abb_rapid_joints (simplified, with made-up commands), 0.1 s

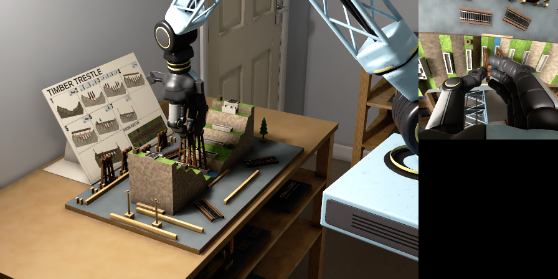R joints -33 35 -35 108 17 43 71, 693 28 180, 2 -14 -99, 16 -98 14, 4, tips 0 -13 176, 30 8 177, 0 14 179, -30 11 178. Torso joints 581. Base. Camera -278 1166 834, 56 -72 -42, -79 -61 -1
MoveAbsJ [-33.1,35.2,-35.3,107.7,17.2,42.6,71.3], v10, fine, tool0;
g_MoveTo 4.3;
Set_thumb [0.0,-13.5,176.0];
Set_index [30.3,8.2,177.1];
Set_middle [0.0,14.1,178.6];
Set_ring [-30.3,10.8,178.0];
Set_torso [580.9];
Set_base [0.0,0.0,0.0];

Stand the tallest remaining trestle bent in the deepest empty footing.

MoveAbsJ [-33.1,35.3,-35.0,108.0,16.6,42.0,70.0], v30, fine, tool0;
g_MoveTo 0.0;
Set_thumb [0.0,-10.2,174.5];
Set_index [30.3,8.8,177.8];
Set_middle [0.0,9.9,177.2];
Set_ring [-30.3,10.6,177.7];
